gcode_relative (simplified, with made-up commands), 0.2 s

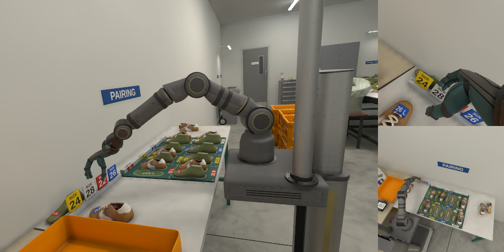R 653 213 129, 7 24 -97, 100 -4 7, 51, tips 13 7 105, 18 71 105, 3 71 106. Base. Camera 108 757 464, 27 -93 -24, -96 -25 -9

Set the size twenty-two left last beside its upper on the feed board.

G91 G1 X1.7 Y0.8 Z-1.3 A-0.1 B0.1 C0.0 S50.6
M100 (base) 41.1 17.8 0.0
